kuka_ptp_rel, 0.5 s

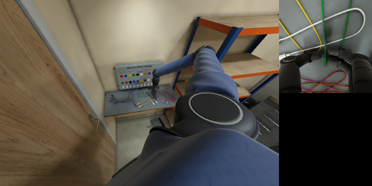R joints 77 75 -118 85 -49 -5 141, 565 -772 5, 1 -8 -100, 76 -64 6, 16, tips 0 -22 158, 15 16 160, -15 17 160. Torso joints 917. Base. Head -44 46. Camera 110 -65 914, 49 -48 -73, -70 -72 0

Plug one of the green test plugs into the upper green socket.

PTP_REL {A1 0.01, A2 -0.06, A3 0.04, A4 -0.17, A5 -0.20, A6 0.32, A7 0.00}
GRIP(9.6)
SET_index({index_x 0.0, index_y -6.9, index_z 0.0})
SET_middle({middle_x 0.0, middle_y -3.8, middle_z 0.3})
